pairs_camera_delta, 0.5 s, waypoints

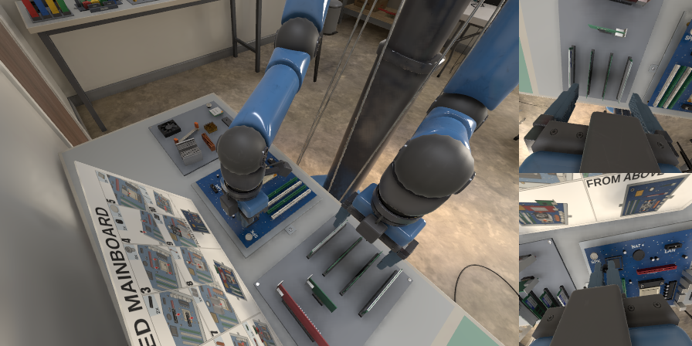R -33 102 534, -3 61 79, -62 -63 47, 10. L 199 130 452, -3 62 78, -62 -62 47, 94. Base. Camera 556, 3 -62 -78

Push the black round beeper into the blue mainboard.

R: position x=+9 y=+34 z=+6 rotation rx=-0.3 ry=+0.1 rz=-0.1 grip=-10 | L: position x=+0 y=+0 z=+0 | base forward=+0 left=+0 turn_left=+0.0
